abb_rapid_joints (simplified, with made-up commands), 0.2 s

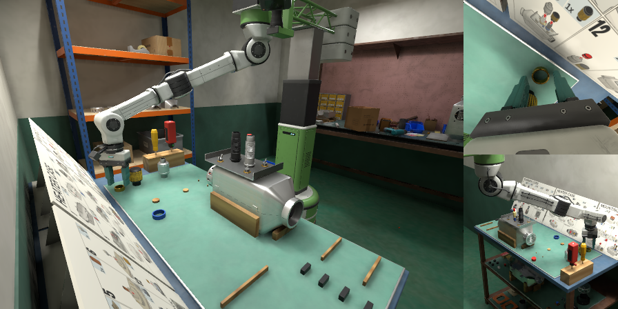R joints 34 67 -97 33 -97 67 -43, 932 -123 43, 0 0 -100, 71 -71 0, 50. Torso joints 507. Base. Camera 1141 735 407, -65 -70 -30, -74 67 2
MoveAbsJ [34.3,67.2,-97.5,33.4,-97.0,67.1,-42.9], v10, fine, tool0;
g_MoveTo 50.0;
Set_torso [507.4];
Set_base [0.0,0.0,0.0];

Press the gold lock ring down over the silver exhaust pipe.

MoveAbsJ [32.9,66.0,-97.2,30.4,-96.8,65.8,-44.5], v80, fine, tool0;
Set_base [0.0,-0.1,0.0];
